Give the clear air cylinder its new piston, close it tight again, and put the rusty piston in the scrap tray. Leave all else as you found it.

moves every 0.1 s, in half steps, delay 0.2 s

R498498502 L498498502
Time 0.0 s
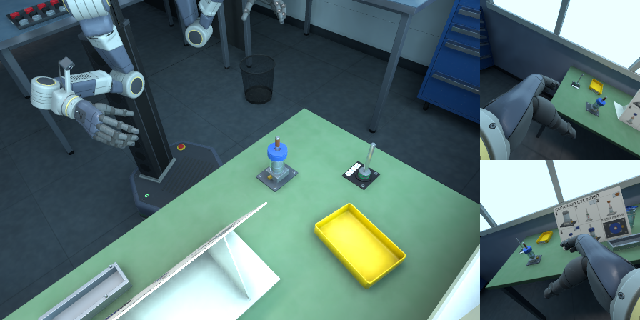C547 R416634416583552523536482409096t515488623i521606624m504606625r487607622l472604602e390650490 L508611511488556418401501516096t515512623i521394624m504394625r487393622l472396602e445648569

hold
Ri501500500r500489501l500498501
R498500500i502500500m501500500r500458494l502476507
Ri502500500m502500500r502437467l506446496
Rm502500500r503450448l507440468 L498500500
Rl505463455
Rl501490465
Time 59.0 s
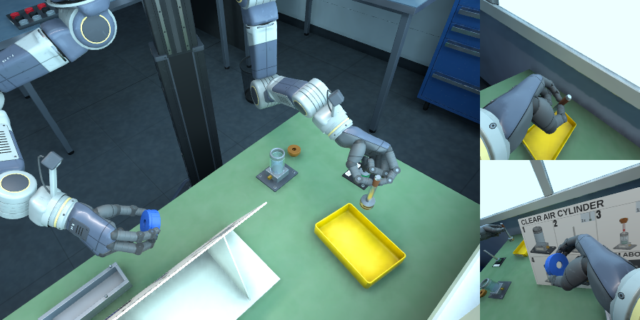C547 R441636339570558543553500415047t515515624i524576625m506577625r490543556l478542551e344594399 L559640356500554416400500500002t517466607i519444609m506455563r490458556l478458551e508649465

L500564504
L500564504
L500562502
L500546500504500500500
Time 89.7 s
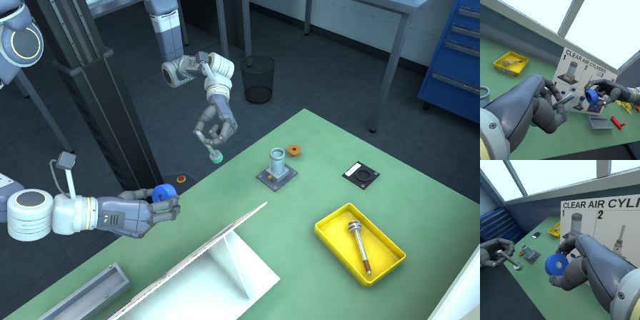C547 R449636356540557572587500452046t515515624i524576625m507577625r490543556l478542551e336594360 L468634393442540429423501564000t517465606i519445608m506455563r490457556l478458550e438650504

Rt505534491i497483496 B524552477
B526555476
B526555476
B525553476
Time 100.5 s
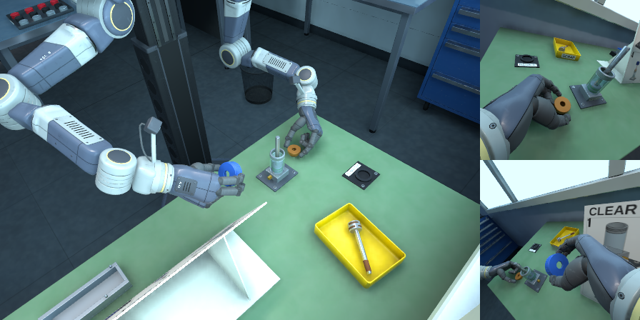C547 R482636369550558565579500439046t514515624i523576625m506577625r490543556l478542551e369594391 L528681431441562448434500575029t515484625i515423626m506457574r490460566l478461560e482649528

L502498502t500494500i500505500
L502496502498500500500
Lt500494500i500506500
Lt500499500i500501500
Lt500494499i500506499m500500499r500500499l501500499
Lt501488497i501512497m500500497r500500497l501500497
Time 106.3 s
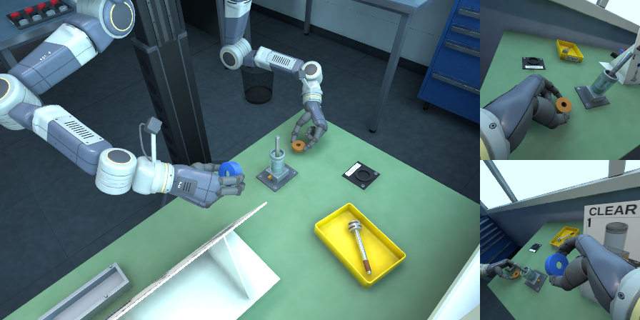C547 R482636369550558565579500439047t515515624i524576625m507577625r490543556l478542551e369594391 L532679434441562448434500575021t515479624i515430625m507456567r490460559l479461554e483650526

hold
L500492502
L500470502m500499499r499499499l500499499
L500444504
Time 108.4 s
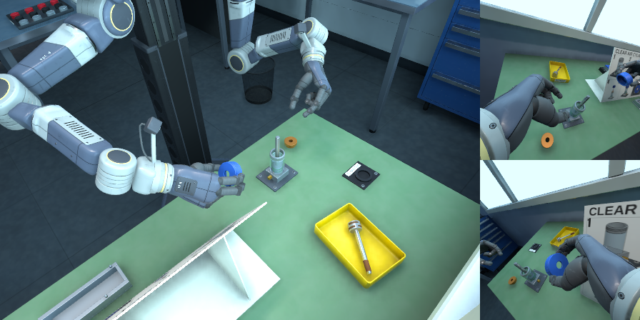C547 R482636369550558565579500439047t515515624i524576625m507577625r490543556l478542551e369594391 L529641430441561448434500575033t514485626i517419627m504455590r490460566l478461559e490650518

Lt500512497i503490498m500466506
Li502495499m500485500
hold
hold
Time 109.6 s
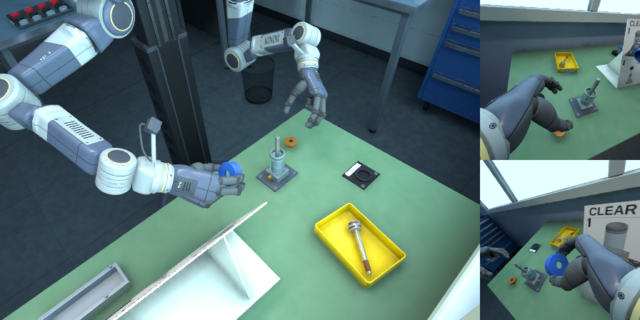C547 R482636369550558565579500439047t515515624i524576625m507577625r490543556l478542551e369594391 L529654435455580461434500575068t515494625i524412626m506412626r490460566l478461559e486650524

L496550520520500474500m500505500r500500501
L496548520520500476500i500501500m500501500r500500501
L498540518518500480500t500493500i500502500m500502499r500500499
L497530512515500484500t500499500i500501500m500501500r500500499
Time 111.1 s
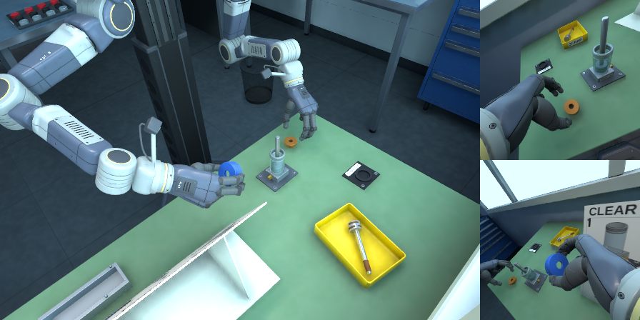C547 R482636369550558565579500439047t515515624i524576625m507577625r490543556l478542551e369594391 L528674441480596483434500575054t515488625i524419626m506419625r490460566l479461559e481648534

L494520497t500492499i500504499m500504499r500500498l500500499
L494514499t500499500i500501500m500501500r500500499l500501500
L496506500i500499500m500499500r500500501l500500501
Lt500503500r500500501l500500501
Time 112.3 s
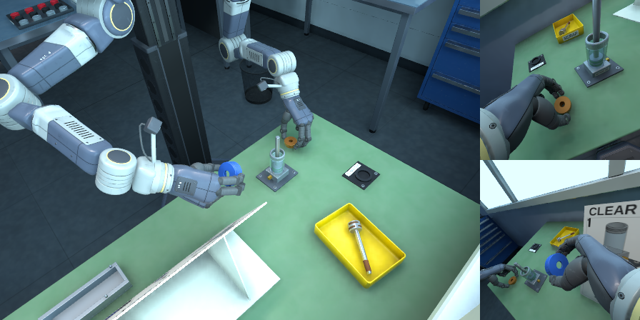C547 R482636369550558565579500439047t515515624i524576625m507577625r490543556l478542551e369594391 L526680440480597484434499575036t515479625i524428625m506428625r490460566l479461560e481648535

Lt501490498i499507499m500506499r500500498l500500499
Rt504534491i498484497m499483494 Lt501485497i499508499m500508498r500500497l500500497
hold
Lt501485497i499508499m500507498r500500497l501500497
Lm500507498r500500497
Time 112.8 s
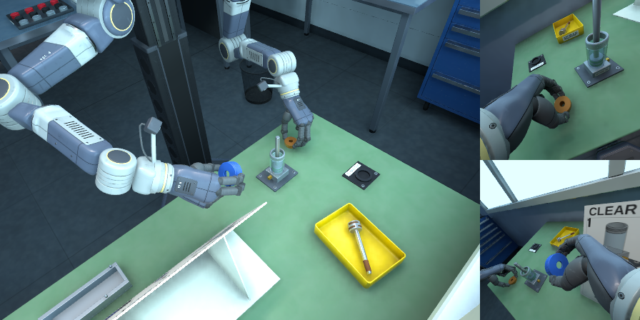C547 R482636369550558565579500439047t515515624i524576625m506577625r490543556l478542551e369594391 L526680440481597483434499575033t515477624i524430625m506429625r490460564l479461557e481648535

Lt501484496i499508498m500508498r500500497l501499498
Lr500500497l500500498
L500498502i499508498l500500498
Lt502483496r500499497l500500498
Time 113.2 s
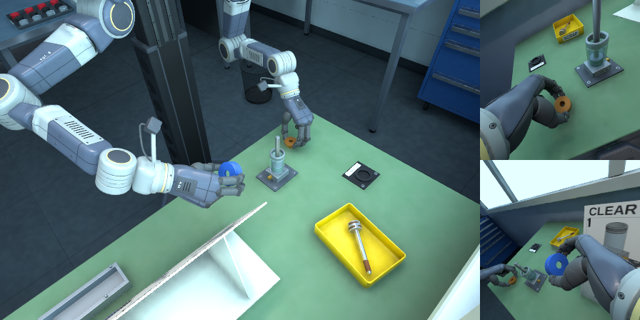C547 R482636369550558565579500439046t516515624i524576625m506576625r490543556l478542551e369594391 L526680440481597483434500575032t515477624i524430625m506430625r490460560l479460554e481648535

Li499509498l500499498
L500494502
L500492502r499499499l500499499
L500488502
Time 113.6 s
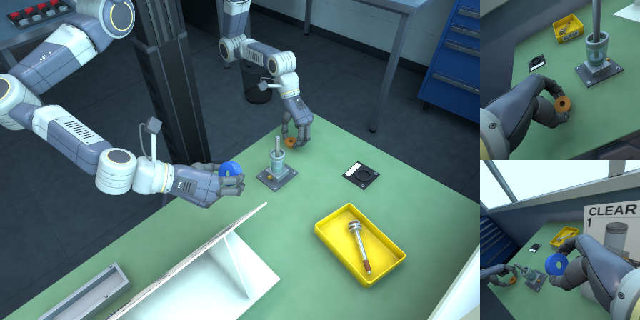C547 R482636369550558565579500439046t516515624i524576625m506576625r490543556l478542551e369594391 L526680440480597484434499575032t515477624i524430625m507430625r491459557l479460552e481648534

L500486502
Rt502534491 L500488502r500499499l500499499
L500492504
L500494504
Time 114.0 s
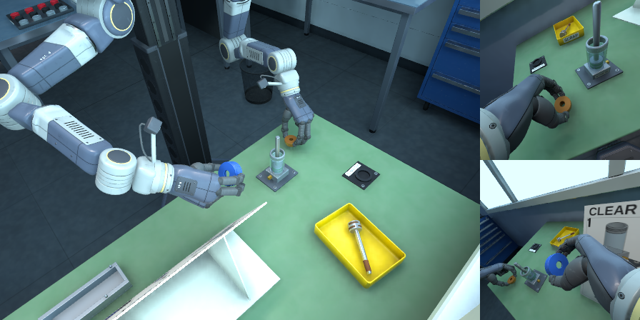C547 R482636369550558565579500439046t516515624i524576625m506576625r490543556l478542551e369594391 L526677439481597483434499575032t515477624i524430625m507430625r490458557l478459551e482648534

hold
hold
hold
L498478500
L494454499
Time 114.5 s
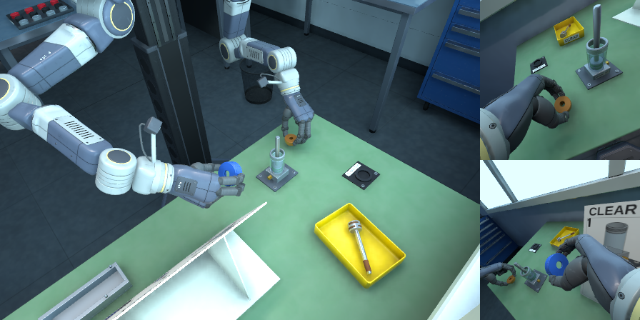C547 R482636369550558565579500439046t515515624i524576625m506576625r490543556l478542551e369594391 L526677440481597483434499575032t515477624i524430625m507430625r490458556l478458551e482648534

Rt501534491 L492432497
L491420495
L493414495
L493414495
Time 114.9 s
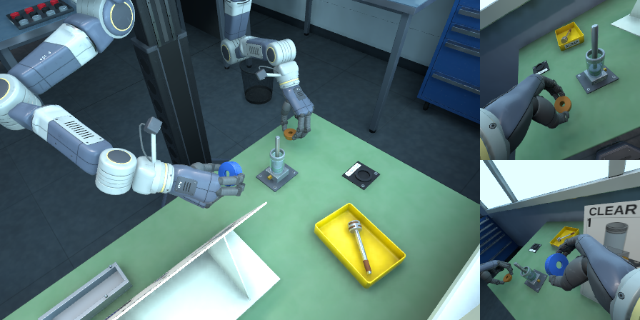C547 R482636369550558565579500439046t514515624i524576625m506577625r490543556l478542551e369594391 L524666439481597483434500575032t515477624i524430625m507430625r490458556l478458551e485649529

L489414489
L486420479
L482434462500500500500
L478450444
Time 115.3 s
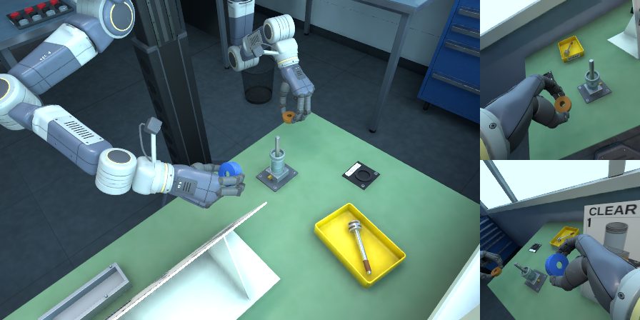C547 R482636369550558565579500439046t514515624i524576625m506577625r490543556l478542551e369594391 L522647436481597483434500575032t515477624i524430625m507430625r490458556l478458551e493650515

L473472430
L472490424
L475498430
L480498440
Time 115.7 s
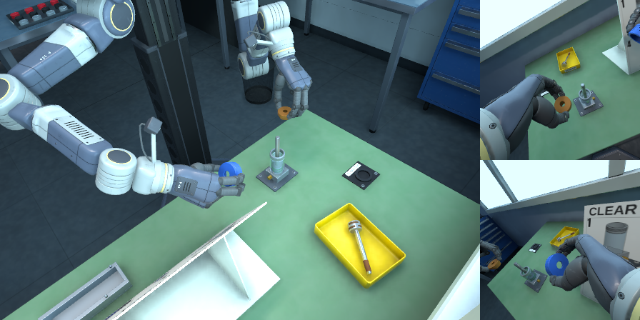C547 R482636369550558565579500439046t514515624i524576625m506577625r490543556l478542551e369594391 L517639422481597484434499575032t515477624i524430625m507430625r490458556l478458551e499647500

L485500455
L489500473
L495498488
hold
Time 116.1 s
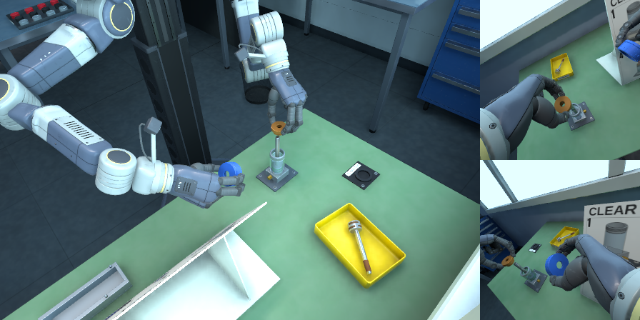C547 R482636369550557565579500439046t514515624i524576625m506577625r490543556l478542551e369594391 L513639410481597484434499575032t515477624i524430625m507430625r490458556l478458551e500645493

L500498502
hold
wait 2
Rt504534491i498483496 Lt503483496m499508497r500499500
hold
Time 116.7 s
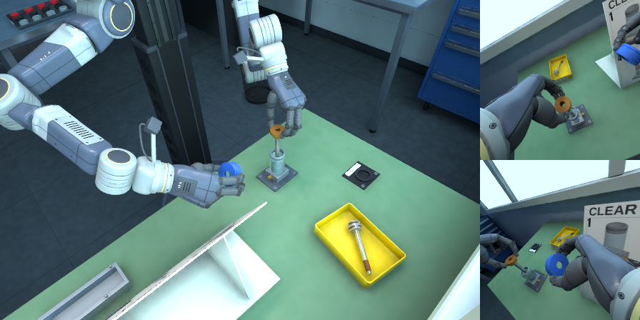C547 R482636369550558565579500439046t514515624i524576625m506577625r490543556l478542551e369594391 L513639408481597483434500575032t515477624i524430625m507430625r490458556l478458551e500645493

hold
L500504504498500500500
L498510504
L500512504
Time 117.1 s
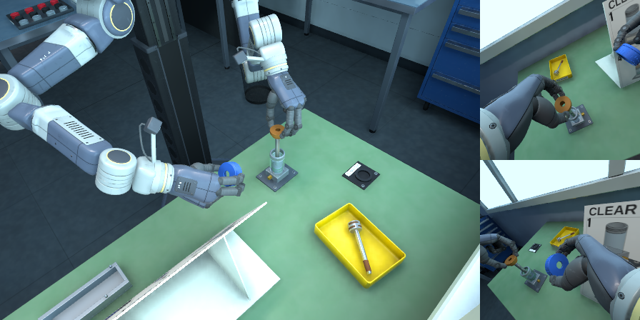C547 R482636369550557565579500439046t514515624i523576625m506577625r490543556l478542551e369594391 L513639408481597483434500575032t516477624i524430625m506430625r490457556l478458551e500645493

L500512502
L500514502
L500520504
L500532504
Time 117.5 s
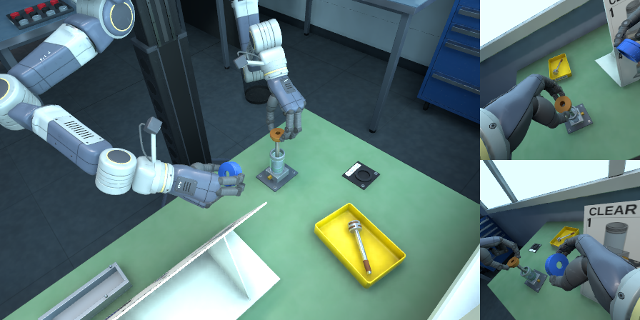C547 R482636369550558565579500439046t514515624i523576625m506577625r490543556l478542551e369594391 L512643408481597483434500575032t516477624i524430625m506431625r490457556l478458551e500646496

L500542504
L500544504
L500540502t501483496m500506498
L500528502
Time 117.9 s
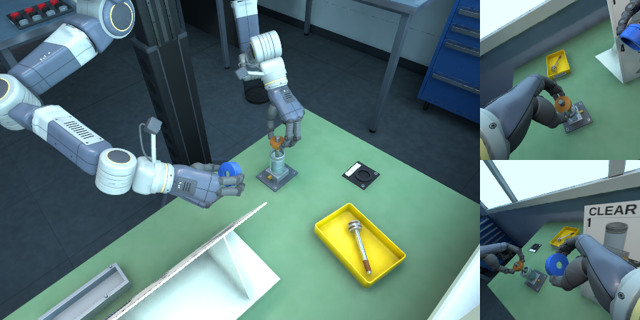C547 R482636369550558565579500439046t514515624i523576625m506577625r490543556l478542551e369594391 L513652409481597483434500575032t516477624i524430625m506431625r490457556l478458551e498648501

L500520502
L500514502
L500512504
hold
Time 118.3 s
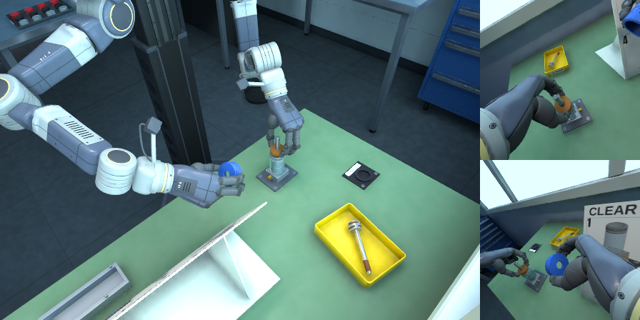C547 R482635369550558565579500439046t514515624i523576625m506577625r490543556l478542551e369594391 L513656409481597482434500575032t515477624i524430625m505431624r490457556l478458551e497648504

L500502502
hold
hold
Lt500491498i499505499m500503499
Lt500501500i500501500m500501500
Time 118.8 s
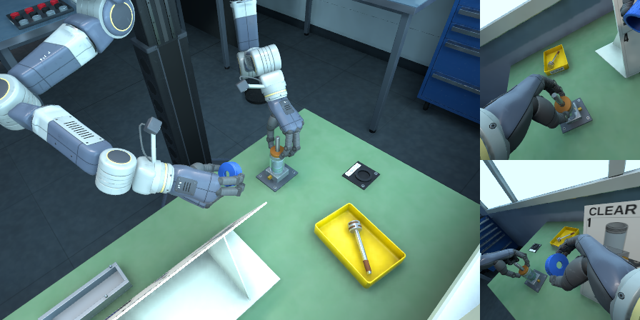C547 R482636369550557565579500439046t514515624i523576625m506577625r490543556l478542551e369594391 L513658409481597483434500575034t515479624i524429625m505430625r490457556l478458551e496649505

Lt500502500i500499500m500499500
Lt500503500i500497500m500497500
Lt500503500i500496500m500496500
Lt500507500i500492500m500492500r500501502l500501501
Lt500509500i500490500m500490500r500500504l501502505
Lr500501504l500501504
Lm501496501r500503504l501502504
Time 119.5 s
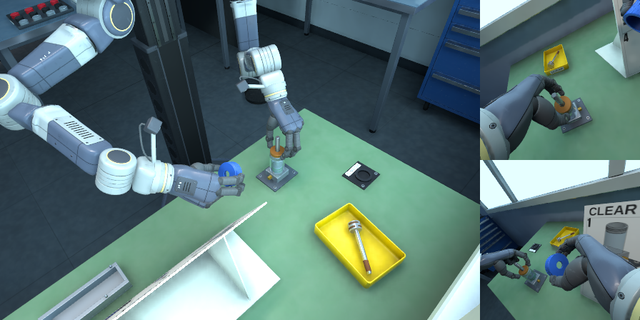C547 R482636369550558565579500439046t514515624i523576625m506577625r490543556l478542551e369594391 L512658409481597483434500575046t515484624i524423626m505423625r490458557l478459551e496649505

Lr500502504l500501504
Lm501499500r500501505l500501504
hold
hold
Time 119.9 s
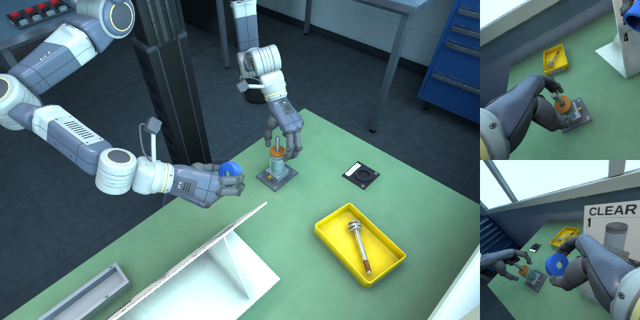C547 R482636369550558565579500439046t514515624i523576625m506577625r490543556l478542551e369594391 L513658409481597483434500575058t515489624i524417625m506417626r490460563l479461557e496649505

Ll501500501
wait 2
R505496508496488500500 L502488504
R514492515490468503500 L505472508
R524488522485446508500e570480453 L516454517498500502500
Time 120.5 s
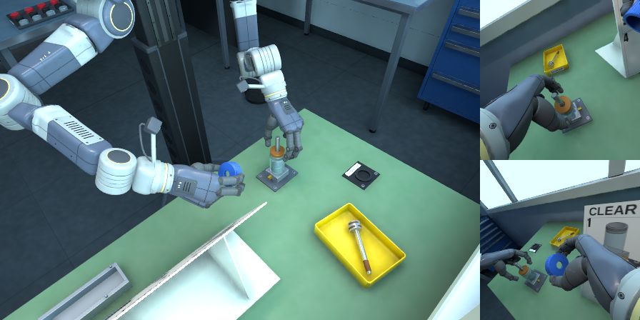C547 R482636369549558565580500440046t514515624i523576625m506577625r490543556l478542551e370594390 L513658409481597483434500575058t515490624i524417625m507417625r490460566l479461560e497649505

R533484529481430510500e599466442 L531436527493502507500
R538482534479420508500e619466446 L546436542487502513500
R536482539477418506500e628468457 L558458555482500522500
R534484541476418502500e632468471 L562478560478500526500
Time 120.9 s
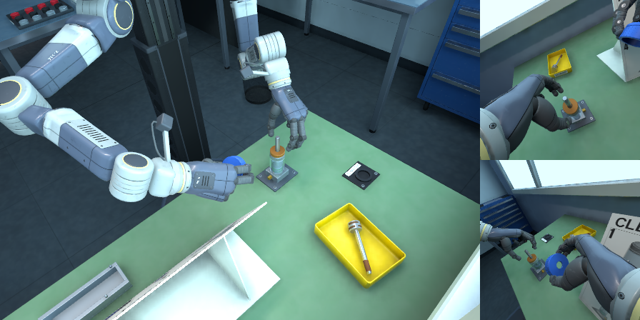C547 R486634374515568572598500480046t514515624i523576625m506577625r490543556l478542551e390588379 L517646412477595479434501575058t515490624i524417625m507417625r490460566l479461560e498648503

R532486543478418498500e631470485 L562486558477500526500
R530488543478420496500e624472498 L560492556475500527500
R528492541477420492500e613472509 L560494556477500528500
R526494542479418488500e606480518 L560494556477500528500
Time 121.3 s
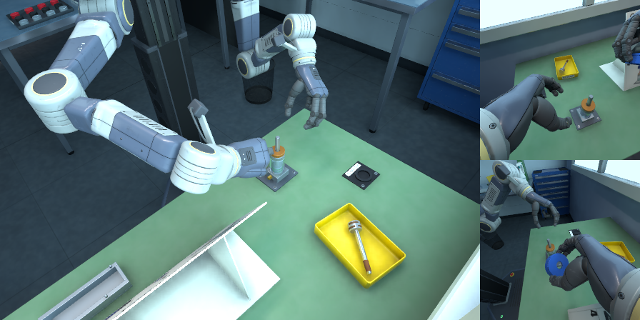C547 R492631382473580554591502542046t514515624i523576625m506577625r490543556l478542551e418582375 L530641424460584464434500575058t515490624i524417625m507417625r490460566l479461560e497649510

R526496544481418486500e601482522 L560494556477500526500
R524498544484420483500e587482528 L555494551478500524500e515500490
R522498542486420481500e573482527 L546494542482500522500
R520502540490420479500e563484526 L529494529487500513500
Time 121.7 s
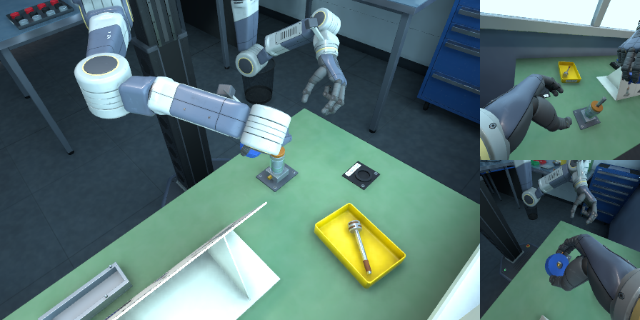C547 R498631389458589518550506587046t514515624i523576625m506577625r490543556l478542551e438577379 L543640436444567450434500575058t515490624i524417625m507417625r490460566l479461560e498650510

R518506540492418479500e555490527
R518506538496418476500e545494524 L500498502498500502500
R518510536500420476500e534496521
R517510534504420478500e528496519
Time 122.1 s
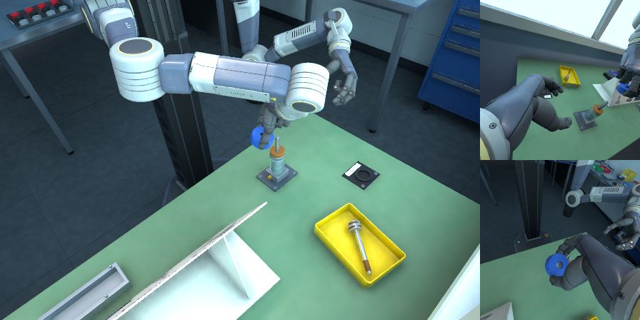C547 R503632397472595488491510599046t514515624i523576625m506577625r490543556l478542551e450574385 L549639440439557446434500575058t515490624i524417625m507417625r490460566l479461560e500649510

R517512534508418477500e526496518
R515512533510422479500e521502514
R515512529510428481500e519506512
R512510523509440485500e511504509
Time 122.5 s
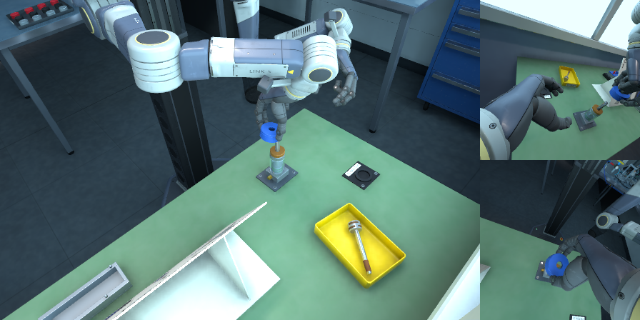C547 R509635404499598483436513576046t514515624i523576625m506577625r490543556l478542551e455574388 L549639440438557445434500575058t515490624i524417625m507417625r490460566l479461560e500649510

R508508515507456489500e511502507
R503504510503474494500e504500504
Re502500502
hold
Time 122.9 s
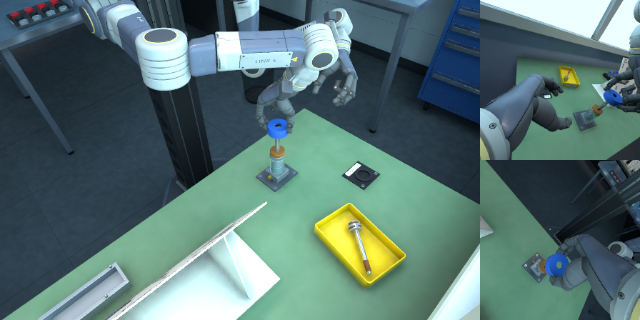C547 R512637409515599492413517546046t514515624i523576625m506577625r490543556l478542551e457574389 L549639440438557446434500575058t515490624i524417625m507417625r490460566l479461560e500649510

hold
hold
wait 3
R496500498 L496498500
hold
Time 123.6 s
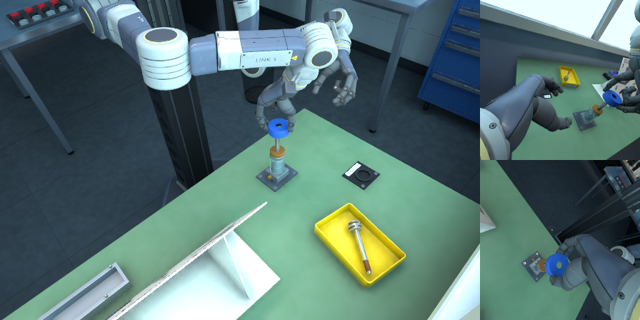C547 R512637409515598492412517544046t514515624i523576625m506577625r490543556l478542551e457574389 L549639440438557446434500575058t515490624i524417625m507417625r490460566l479461560e500649510

hold
hold
R496506502
R496512502502500500500
